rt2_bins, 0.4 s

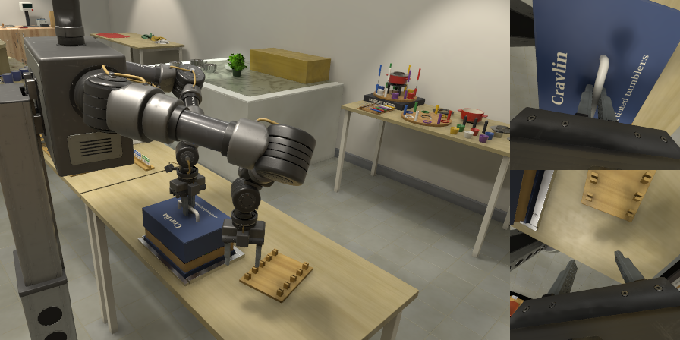R 360 -336 966, 0 0 -100, 82 -58 0, 70. L 344 -2 957, 0 0 -100, 99 17 0, 11. Base. Camera -117 -1110 1654, 50 76 -41, 85 -53 4

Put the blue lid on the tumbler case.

0 128 128 128 128 128 128 93 128 128 105 128 128 128 255 128 128 128
